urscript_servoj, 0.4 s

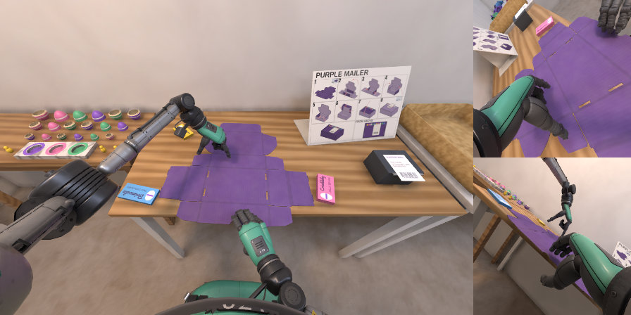R joints -11 38 -55 121 -71 -34 85, 308 8 4, 54 29 -79, 70 37 61, 56, tips 15 11 124, 21 82 126, 4 82 125, -12 83 122, -27 82 111. L joints 58 22 -46 61 75 -82 -67, 565 116 61, 0 12 -99, 0 99 12, 71, tips 15 12 123, 15 -105 124, 6 -43 74, -10 -40 66, -21 -39 60. Torso joints 278. Base. Head 3 43. Camera 121 4 549, 66 4 -75, 5 -100 -1
servoj([-0.1900, 0.6585, -0.9639, 2.1049, -1.2311, -0.5856, 1.4760]) # right
rq_move(106) # right
set_thumb([0.015, 0.011, 0.124]) # right
set_index([0.021, 0.082, 0.126]) # right
set_middle([0.004, 0.082, 0.125]) # right
set_ring([-0.012, 0.083, 0.122]) # right
set_little([-0.027, 0.082, 0.111]) # right
servoj([1.0128, 0.3815, -0.8092, 1.0618, 1.3058, -1.4242, -1.1755]) # left
rq_move(65) # left
set_thumb([0.015, 0.012, 0.123]) # left
set_index([0.015, -0.105, 0.124]) # left
set_middle([0.006, -0.043, 0.074]) # left
set_ring([-0.010, -0.040, 0.066]) # left
set_little([-0.021, -0.039, 0.060]) # left
set_torso([0.278])
set_base([0.000, 0.000, 0.0000])
set_head([0.0536, 0.7579])

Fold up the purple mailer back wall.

servoj([-0.1871, 0.6407, -0.9560, 2.0854, -1.2658, -0.5890, 1.5041]) # right
set_middle([0.004, 0.082, 0.126]) # right
set_little([-0.027, 0.085, 0.109]) # right
servoj([1.0094, 0.3746, -0.8111, 1.0455, 1.3026, -1.4144, -1.1859]) # left
rq_move(66) # left
set_middle([0.006, -0.043, 0.075]) # left
set_little([-0.022, -0.039, 0.061]) # left
set_base([0.000, 0.000, 0.0001])
